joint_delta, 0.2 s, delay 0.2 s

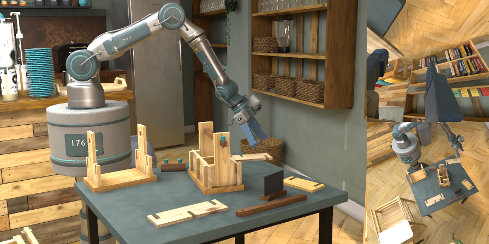R joints -89 58 93 51 -10 -21, 70 729 56, 14 57 -81, -86 48 19, 80. Torso joints 260. Base. Camera 1812 314 481, -98 5 -19, 6 100 -3

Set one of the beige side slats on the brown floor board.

R546488469376685467500 B500500500
